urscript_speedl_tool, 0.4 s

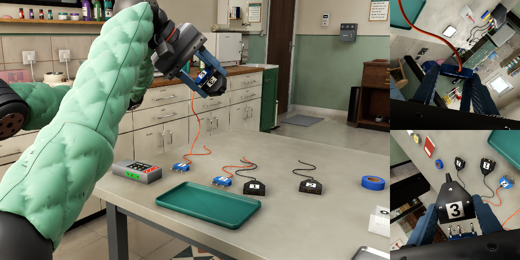R 37 101 783, 72 67 20, -66 74 -9, 52. L 14 88 839, 63 50 -59, 67 -74 9, 44. Camera 378, 0 26 97, 100 -1 0

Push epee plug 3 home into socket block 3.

speedl(in_tool([0.000, 0.000, 0.000, 0.00, 0.00, 0.00]), a=5) # right
rq_move(158) # right
speedl(in_tool([-0.008, 0.000, 0.007, 0.00, 0.00, 0.00]), a=5) # left
rq_move(175) # left
